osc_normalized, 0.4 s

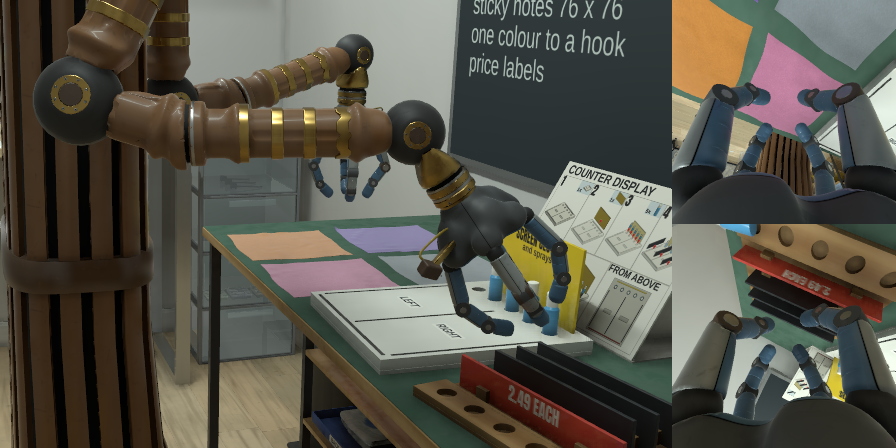R 427 -460 178, 58 -20 -79, 35 93 3, 45, tips 0 -32 179, 45 0 179, 0 32 179, -32 0 179. L 470 330 178, 0 0 -100, 97 -26 0, 60, tips 0 40 179, 40 0 179, 0 -40 179, -40 0 179. Base. Camera -239 -1459 548, 35 91 -23, 94 -35 4

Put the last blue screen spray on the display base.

[-0.118, -0.427, 0.009, -0.004, 0.051, -0.037, 0.54, 0.000, 0.000, 0.000, 0.000, 0.000, 0.000, 0.000, 0.000, 0.000, 0.000, 0.000, 0.000, 0.000, -0.002, 0.001, 0.000, 0.000, 0.000, 0.38, 0.000, 0.000, 0.000, 0.000, 0.000, 0.000, 0.000, 0.000, 0.000, 0.000, 0.000, 0.000, 0.000, 0.000, 0.000]
